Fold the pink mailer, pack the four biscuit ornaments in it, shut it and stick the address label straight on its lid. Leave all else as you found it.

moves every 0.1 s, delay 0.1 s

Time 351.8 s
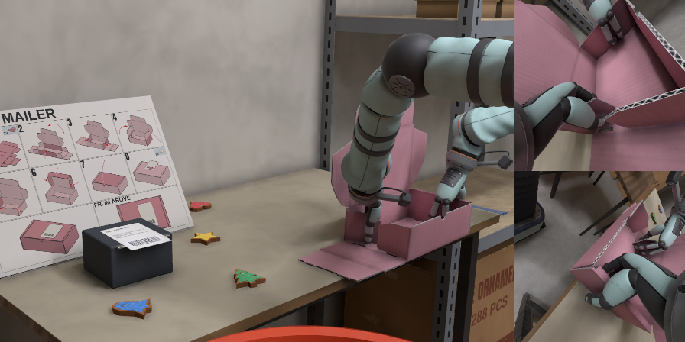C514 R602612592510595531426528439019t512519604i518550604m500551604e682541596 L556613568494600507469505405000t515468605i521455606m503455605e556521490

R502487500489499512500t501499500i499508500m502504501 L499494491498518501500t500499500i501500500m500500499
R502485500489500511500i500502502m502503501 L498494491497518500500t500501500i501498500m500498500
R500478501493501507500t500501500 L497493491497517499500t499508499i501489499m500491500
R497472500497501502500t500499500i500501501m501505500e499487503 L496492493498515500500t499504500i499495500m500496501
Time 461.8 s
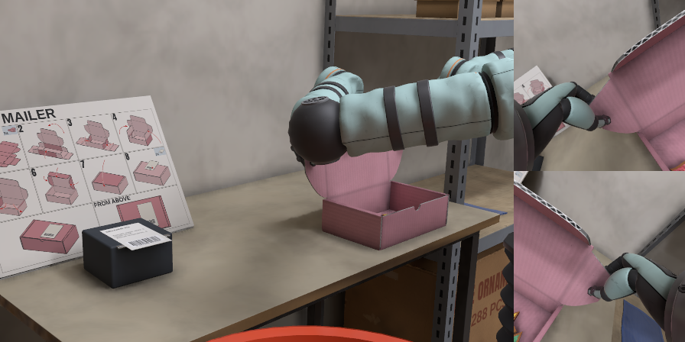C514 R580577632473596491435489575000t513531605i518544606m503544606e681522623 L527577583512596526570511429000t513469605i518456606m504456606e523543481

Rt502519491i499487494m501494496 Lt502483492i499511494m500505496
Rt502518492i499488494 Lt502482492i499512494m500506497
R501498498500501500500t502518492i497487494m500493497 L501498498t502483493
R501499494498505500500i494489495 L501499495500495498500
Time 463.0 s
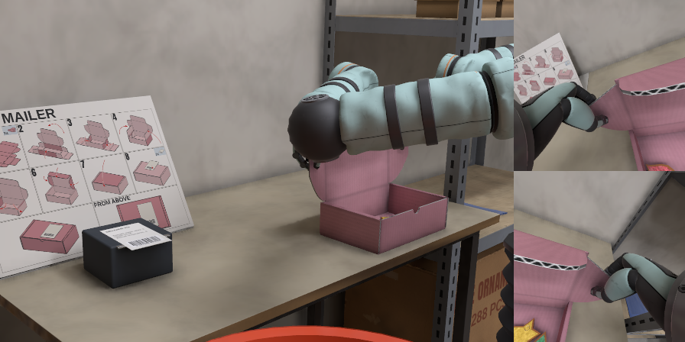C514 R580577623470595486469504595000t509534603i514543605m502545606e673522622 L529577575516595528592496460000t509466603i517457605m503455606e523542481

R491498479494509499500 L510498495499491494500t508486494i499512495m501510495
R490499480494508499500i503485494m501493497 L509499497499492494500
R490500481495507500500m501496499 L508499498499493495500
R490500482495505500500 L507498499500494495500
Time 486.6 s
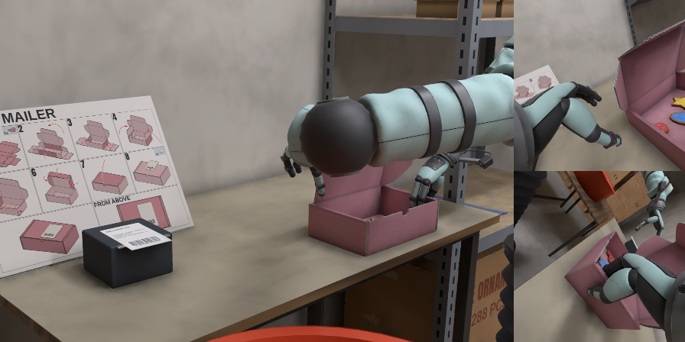C514 R588606595480598506429490431003t514530604i518545605m506545605e657509617 L524580554523587544553527420067t512501604i518421605m503421605e525537443

Rt500499500i499500500m501500500
R501498500t500499500i498501500m502501500
Rt500499500i499502500m501502500
Rt500499500i500502500m501502500
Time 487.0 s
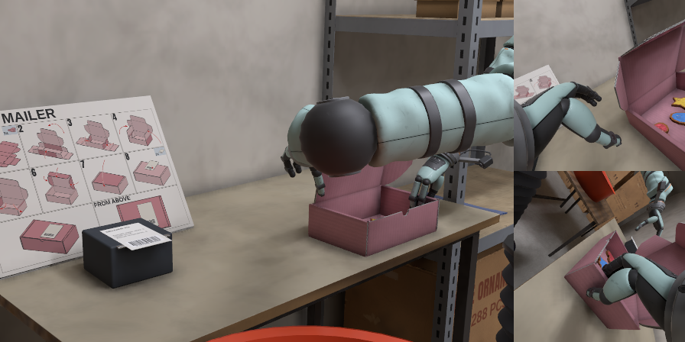C514 R588606595480598506428490431007t514527605i518547606m506547606e657509617 L524580554523587544553527420067t512501604i518421605m503421605e525537443

R502498499t500499499i500502499m501503499
Rt500499499
R501498500t500498500i500503500m500502500
Ri500505500m499504500
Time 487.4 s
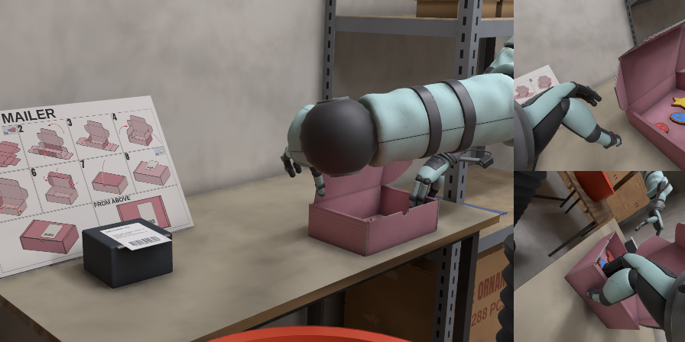C514 R588606595480598506428490431010t514526604i518549605m507549605e658509617 L524580554523587544553527420067t512501604i518421605m503421605e525537443

Rt499497500i500506500m498505500
R501498499t499498500i500505500m498505500
Rm498503500
hold
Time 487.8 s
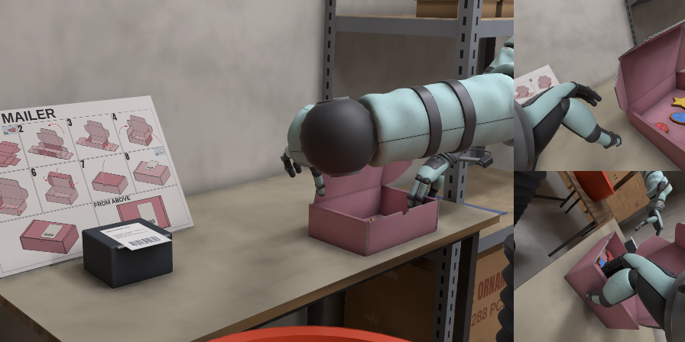C514 R588606595480598506428490431019t513523604i518555605m505555605e657509617 L524580554523587544553527420067t512501604i518421605m503421605e525537443

R502496500500501500500t500499500i500502500m499502500
R502483500501505498500
R503471499502509497500t500499500
R505467500500512499500
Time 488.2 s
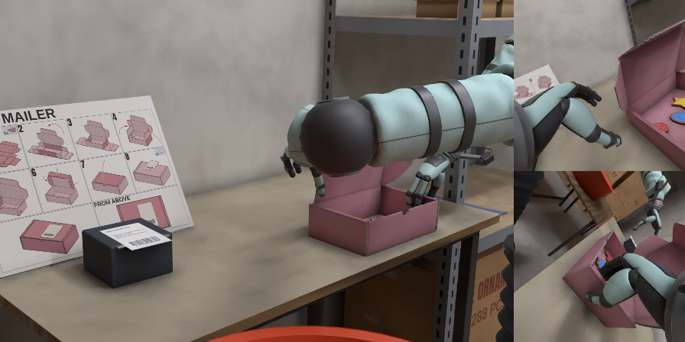C514 R588603595482598507426491433022t513522604i518557605m504557605e658505616 L524580554523587544553527419067t512501604i518421605m503421605e525537443

R508471503496514502500
R510479506494515503500
R511487509493516503500
R511490510493516503500
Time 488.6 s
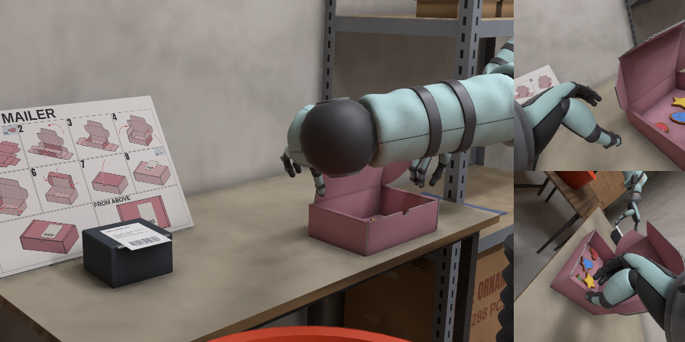C514 R591591597482598507414488451023t513522604i518557605m504557605e669499617 L524580554523587544553527420067t512501604i518421605m503421605e525537443

R511490510493516503500t500499500
R509491511493516504500
R508492512493516504500t500498500i500502500m500502500
R508492514493516504500
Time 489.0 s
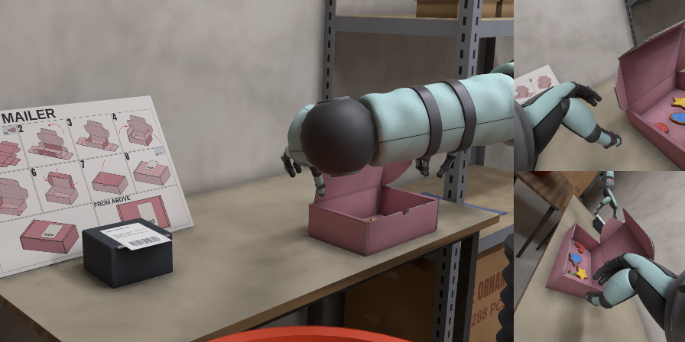C514 R595587601479598501405479475023t513521604i518557605m504557605e684506621 L524580554523587544553527419067t512501604i518421605m503421605e525537443

R507492514493516504500t500497500i500503500m500503500
R506493514493516503500
R504493514493516503500t500496500i500503500m500503500 Lt500497500i500502500m500502500
R502494515494517504500e511513499 L500499503500500501500t501494501i499505501
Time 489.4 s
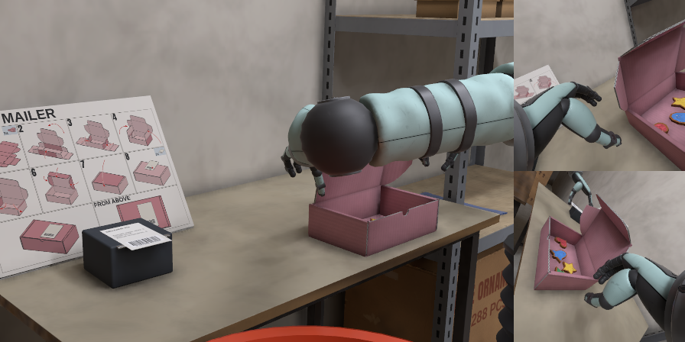C514 R597584607474596496403474499028t513519604i518560605m504560605e695514621 L524580554523587544553527419067t512501604i518421605m503421605e525537443

R500495515494517504500t500497500i500503500m500503500e510511500 L499499507499500503500t500497500m500502500
R498495514493516503500t500498500e505513500 L498499509499500504500t500495500i500504500m500502500e497503511
R495496513493516503500t500497500i500503500m500503500e501514501 L498499509499500503500t500486500i500509500m500505500
R492496512494516504500 L499498509499500503500t500497500i500502500
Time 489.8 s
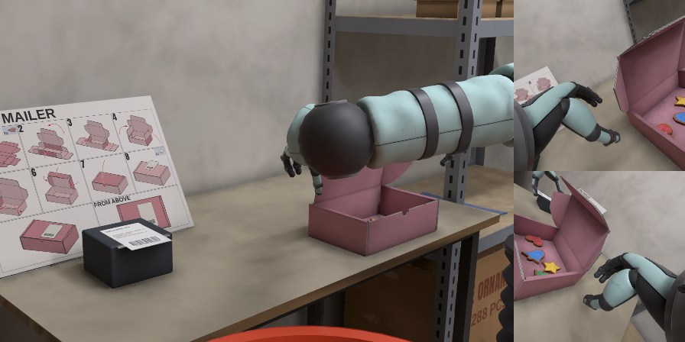C514 R597582614468594493409471529035t513516604i518563605m504564605e700519621 L523581557521588543552528419059t513496605i517426606m503423605e524538446

R490498510494516504500t500497500i500502500m500502500 L499500508499500503500t500494500i500504500
R487497507494516503500t500497500i500503500m500503500 L498499508499500504500t501486498i500510499m500507499
R484498504494514503500 L498499508499500504500t500498500i500503500m500505500
R480499501497508502500t500497500i499503500m500503500 L499499508499500503500t500501500i500501500m500502500
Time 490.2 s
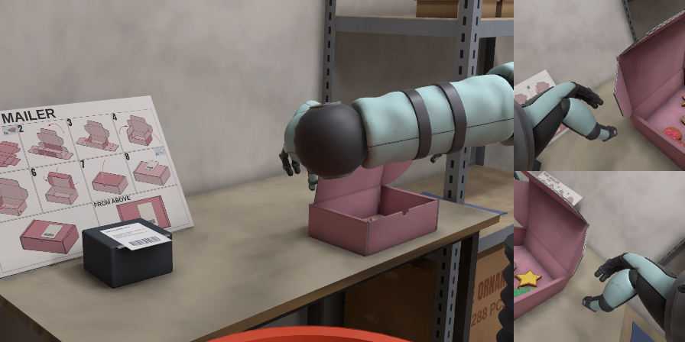C514 R592581619461592492421471554041t513513604i518566605m504566605e697525622 L522581561516589542550529419042t513486604i518433605m503429605e523540450

R477499498t500500501i499499500m500499500 L499498509499500503500t500504500i500499500m500502500
R480498498501499501500i500499500 L500498511500501503500t500499500i500502500m500500501
R485496499502498501500t500504500i500497500m500498500 L503497514501502502500t500491499i500506499m500502500
R487496499502498501500t500505500 L504496516502502502500t500497500i500503500m500504500
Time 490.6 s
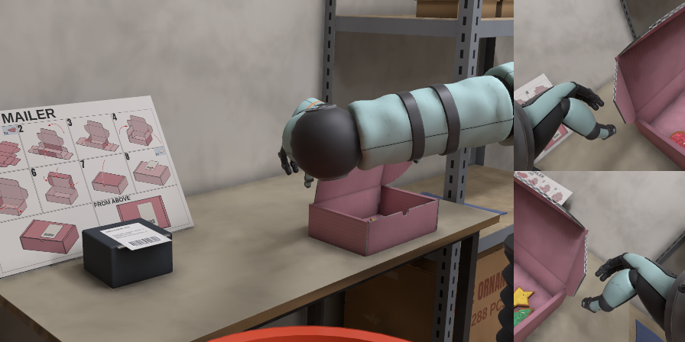C514 R582581619459591492425471560043t512511605i517567605m504567605e689529623 L521581566513591540549530418039t513486604i518435605m503432605e522542455

R488497500502498501500t501515497i500491499m500495499 L504497515502502502500m500505500
R493498500t500503500i500498500m500499500 L503497508t500501500m500501500
R498498499t500497500m500499500 L501498502t501490498i500507499m500502499
R501498499500500501500 Lt500501500i500501500m500502500
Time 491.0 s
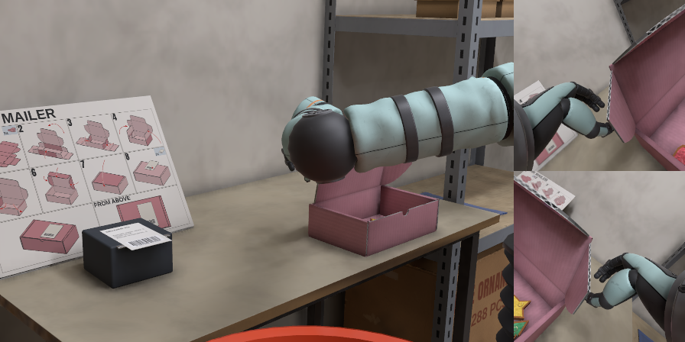C514 R577581620459591493424469557029t513521604i518561605m504564605e684529623 L522580572512590542546532417032t513482604i518438605m504436605e522544460

R501498499 Li500499500
hold
hold
Li500499500
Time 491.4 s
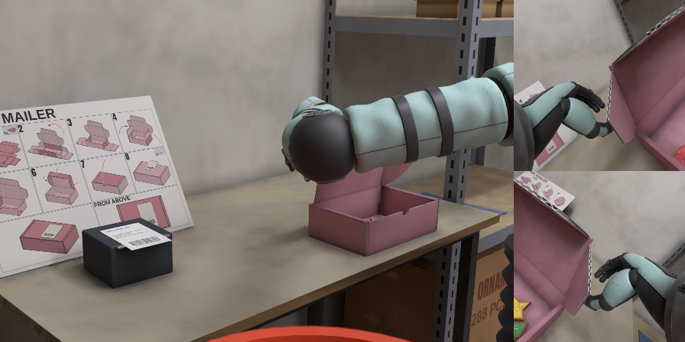C514 R577580620458590493424469557037t513515604i518564605m504564605e684530623 L522580572512590542546533417031t513482604i518439605m504438605e522544460

hold
L500498499
hold
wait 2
R500499494t500499500i500502500m500501500 L507500497t500502500i500498500m500499500
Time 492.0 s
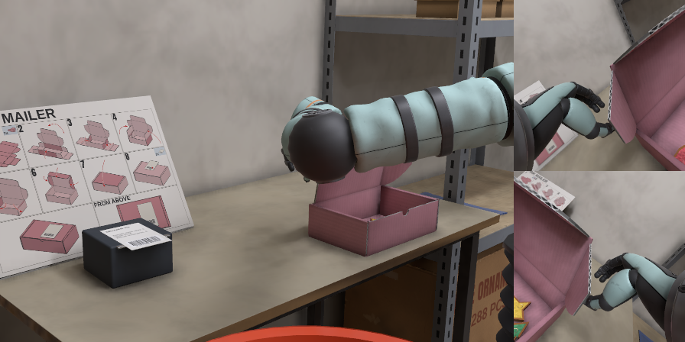C514 R577581620458590493424469557037t513515604i518564605m504564605e684530623 L522580572512590542546533417032t513482604i518438605m504438605e522544460

R500499489t500497500i500504500m500503500 L512500496499499499500t500504500i500497500m500497500
R499500488499499500500 L512499498t500504500i500496500m500496500
R498500490499498500500t500497500e494498500 L511499500499500499500
R497500490498497500500t500497500i500502500m500502500 L511500502499502498500t500505500i500497500m500496500
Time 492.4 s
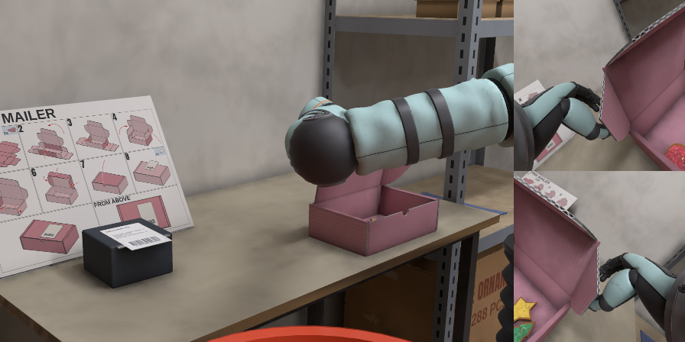C514 R576581616458590493424469557041t512513604i518567605m504567605e683531623 L526581571512590541547532417037t512485604i518436605m504436605e522545460

R497499490497496500500t501496500i500502500m500502500 L512500502500503498500m500498500
R496499490497496501500 L512499503501504497500t501505500i500497500m500497500
R496499491497496502500t502497500 L511499504501505496500t501504500
R498499494498497501500 Lt502503501
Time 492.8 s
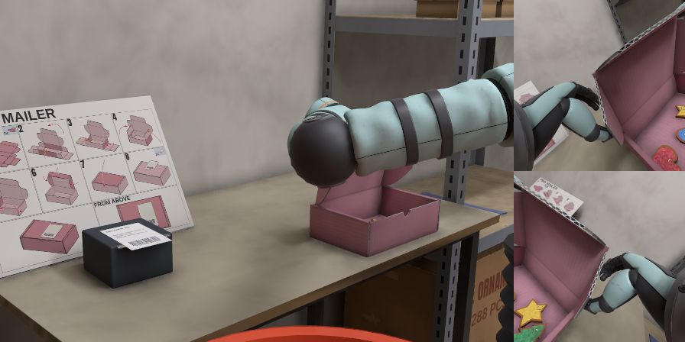C514 R575581612458590487421471554047t511509604i518569605m504569605e682530623 L530581572517590540544530415045t511490604i518433605m503432605e522545461

L503499500
Rt502500501 Lt503500501
Rt503501501
Rt503502501 Lt503499500
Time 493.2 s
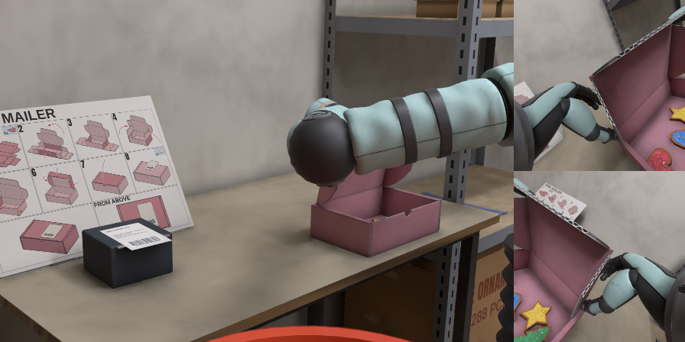C514 R574581610458589484420471552049t512507604i518569605m504569605e681530623 L532581573520589540542529414049t511493605i518431605m503431605e522545462

hold
Rt503502500 L501498500t503499500
R500499499500500501500t501501500i500498500m500498500 L502498500t502499500i500502500m500502500
R498499495498499502500t500503499 L507499501502500497500t501496500
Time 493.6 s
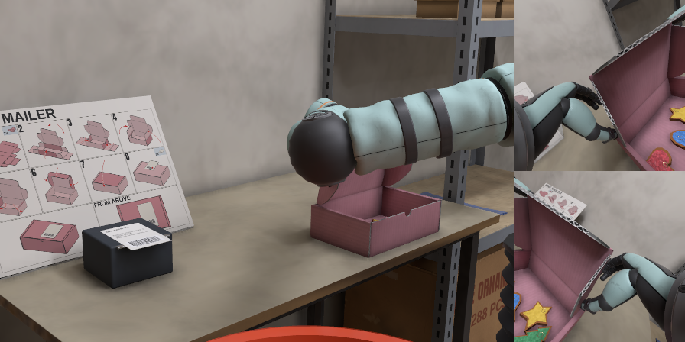C514 R574581610458589484420471552048t513508605i518569605m504569605e681530623 L532581573520589540542529414049t512492605i518431605m503431605e522545462

R496499491496498503500i500495500m500495500 L513500502503500495500i500504500m500505500
R495500491494502503500t501504500 L512500504502497493500t501496500
R494501492492506502500t502505500i500495500m500496500 L509500505502494492500t502495500i500505500m500505500
R494500494493506502500t502505500m500497500 L506500506501493493500
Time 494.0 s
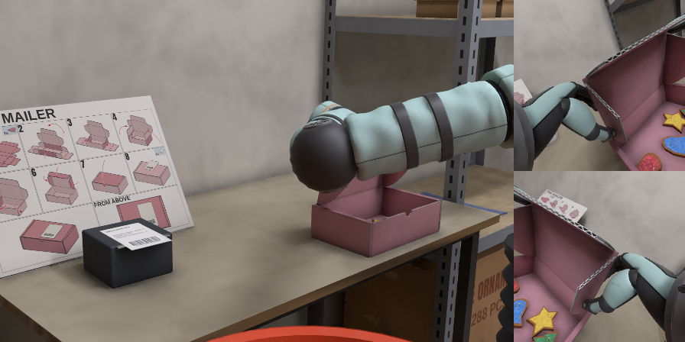C514 R572582608455587479421471554042t510510604i518565605m504565605e681533623 L536582574525587543546528416042t511489605i518435605m504435605e523548462

R495500496495506502500t502500500i500495500m500496500 L504499505500494494500t502495500i500505500m500505500
R496499498495506501500t502501500i500499500m500500501 L503499504500495496500t502495500i500504500
R496499499496506500500t503507500i500497500m500499500 L502499504500494497500t502497500i500501500m500501500
R497499499497506499500t503514498i500493498m500498499 L502499503500493497500t503495499i500502499
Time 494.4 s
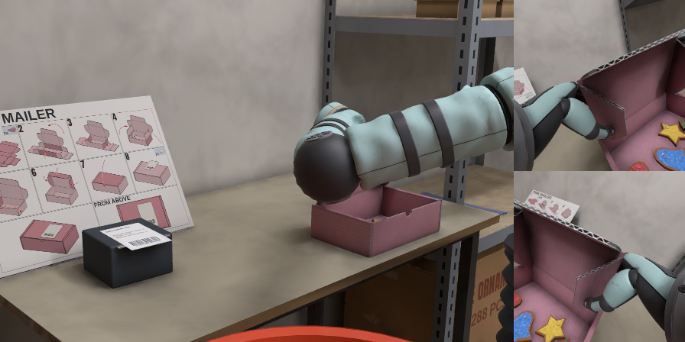C514 R570582606451584475426475563035t510513604i518560605m504561605e679537622 L537582576529584546555524420032t510485604i518440605m504440605e524552464

R497499499497506499500t503514498m500497499 L501499503499493497500t503493499i500504499m500502499
R497499499497506499500t503515497i500492498m500496499 L500498503498494497500m500503499
R498499500497506498500t503514497i500491498m500496499 L501498503498495497500t502495500i500503500
R498498500497503498500t502515496i499487497m500493499 L501498502498497498500t502494499i500504500m500503500
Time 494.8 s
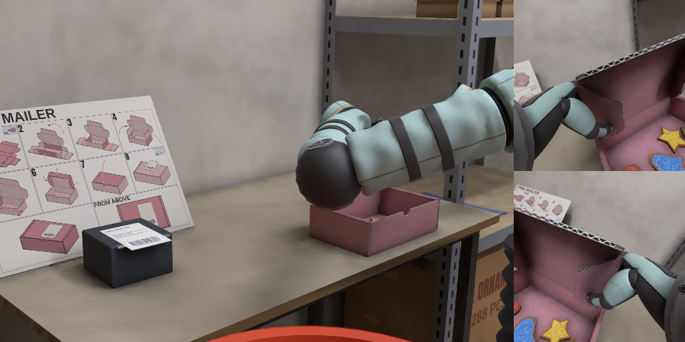C514 R568582606450583476432480570022t512523603i518556604m504559604e676538622 L537582578529583547564520426026t511481604i518443604m504442605e525555467

R498498500497501498500i499487497m500493499 L500498502497499498500t502493499i500505500m500503500
R498498500498500497500t501511497i500488497m500494499 L500498503497500497500t502491499i500506499m500503500
R498497500498500497500t500510497i500490497m500495499 L500497503497500497500t502490498i500506498m500504499
R498498500497500497500t500510497m500496500 L500497502497500497500t502489497i500507498m500505499
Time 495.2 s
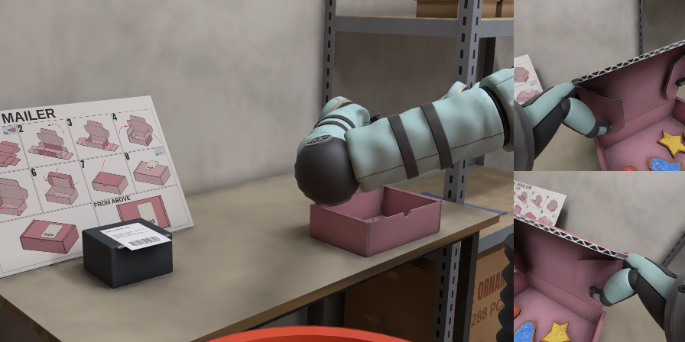C514 R567582607452584473433486573005t513532602i517547603m504551603e674537622 L537582579531584545566514427020t511478604i518446605m504445605e525554469

R499498500497500497500t500511496i500491497m500496500 L500498502497500498500t502489497i500507498m500505499
R500498500t500512496i500490497 L500498501498500499500i500507498
Rm500496499 Lt501490497i499507498m500504499
Rt499508498i499493498m500498500 Lt500492498i499506499
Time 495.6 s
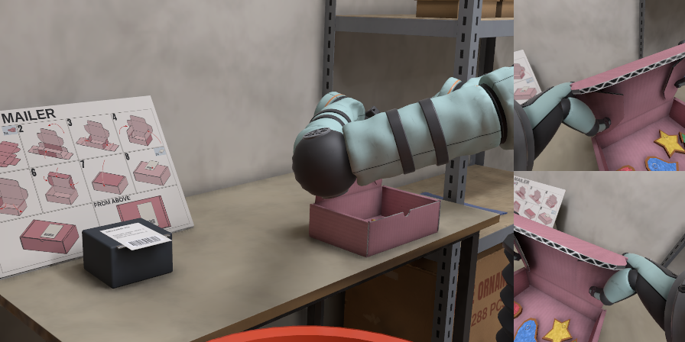C514 R566582607456584470433491574002t513532602i518546603m504548603e673534622 L537582580534584541567509426009t513472603i518451603m504449604e524552471

hold
Rt499509497i499493498m500497499 Lt499493498i500505499m500503500
Rt499510497i499492498m500496499 Li500505499m500503500
Lt499493498i500506499
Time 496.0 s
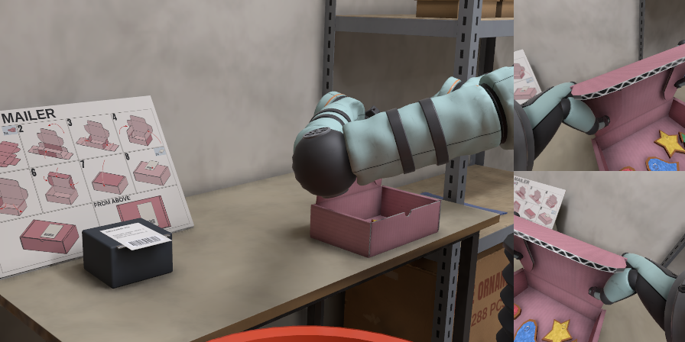C514 R566582607456584470433491574003t512531603i518546604m503547604e673534622 L537582580534584541567509426004t513469602i517453603m503452603e524552471

Rt499512496i500492497 Lt500492498i500506498m500503499
Rt500515494i500490496m500495498 L502499499501500501500t500491497i500506498m500504499
R505500496505500504500t500517493i500489495m501495497 L505499495505500505500t500490497i500506498
R509501491510500509500m501495497e511518499 L508500492509500509500
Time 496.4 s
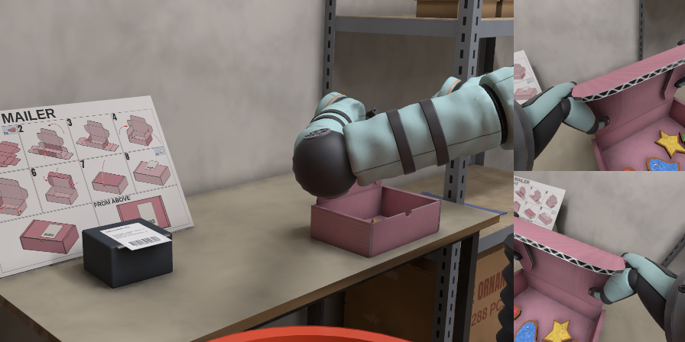C514 R566582607456584470433491574002t512531604i518545605m503546604e673534622 L537582580534584542567510426003t512469603i517454604m503453604e524552471

R510501490512500511500t500518493i498488495m501493497 L510500491512500511500t500489496i500507497
R509502490512500511500i498489495 L510502491513500511500t499489496m501504498e511523484
R508504490512500512500 L509503491512500511500t499487495i500509496
R507505491512500512500t499517493i500487494 L508504492512500511500t500485494i499510496m500505498
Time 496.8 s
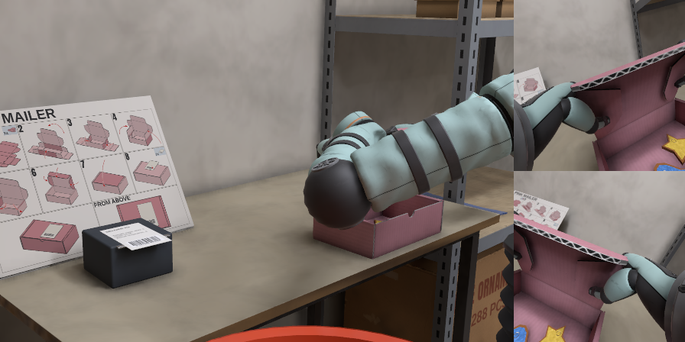C514 R570582603442580486437466570001t512532603i517545605m504546604e678543621 L540582576520580557563534430002t512469603i518454604m504454604e528560464

R507506492512500511500 L507505493513500511500t500484494
R507507492512499511500 L508506493512500511500i499511496m500505498
R506508492512499512500i497488495m499493496e510528488 L507507493512500511500t500483493m501506497
R505508492511500511500e508525488 L506507494512500510500
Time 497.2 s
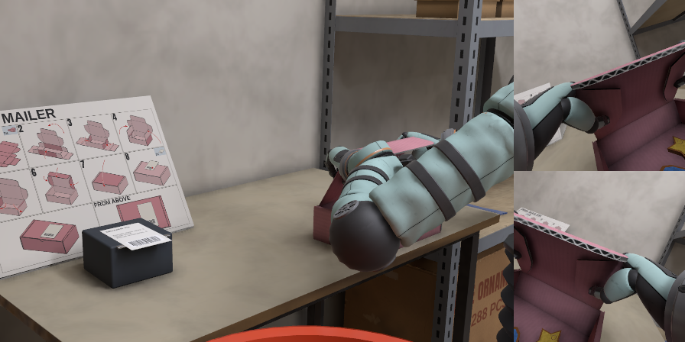C514 R572584601429570500444444561001t513532604i520545605m504546604e684556617 L543584573507570571556556439002t512469603i517454604m503454604e536572456

R503505495507500507500 L504505497507500507500
R501503498
hold
hold
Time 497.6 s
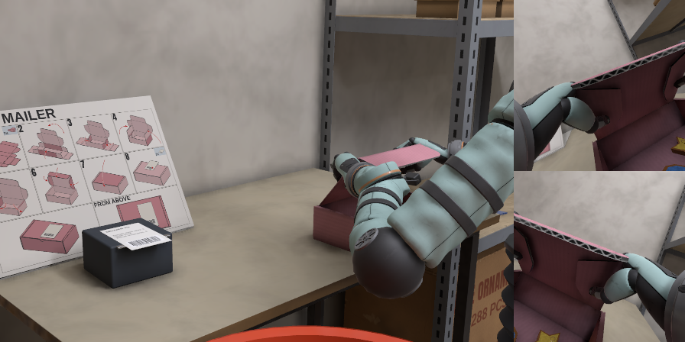C514 R573586599423564505449434556001t512532603i517546605m503546604e686563614 L544586572502564577550566444002t512468603i518454605m504454604e543580453

Lt499488495i499509496m500504498
Rt499516493i500487494m501492495 Lt500496499i500503499m500502500
Lt500501500i500499500m500499500
Lt500501500m500499500
Ri497489495 Lt500501500i500498500m500498500
Lt500502500i500497500m500497500
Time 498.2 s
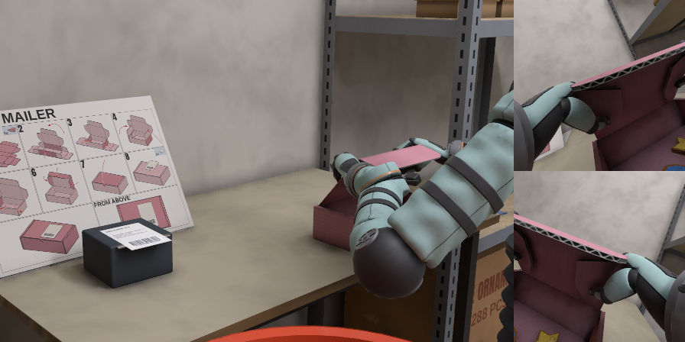C514 R573586599423564505449434556001t512531604i521544605m503545603e686563614 L544586572502564577551566444005t512471604i517453605m504453604e543580453

Lt500503500i500496500m500496500
hold
Lt500501499
hold
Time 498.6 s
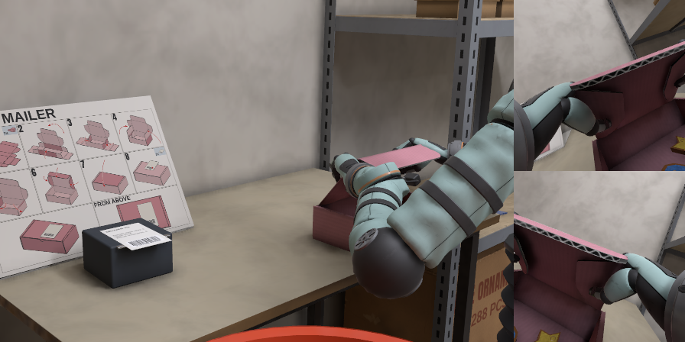C514 R573586599423564505449434556001t512531603i519545605m503545603e686563614 L544586572502564577551566444013t511475604i517449605m504449604e543580453

L501499499t501502499i500496500m500496500
L500499498500501501500t502503500i500495500m500495500
L500499496499503502500t502504501i500495501m499495501
L500499495498503502500t502506501i500494501m499494501
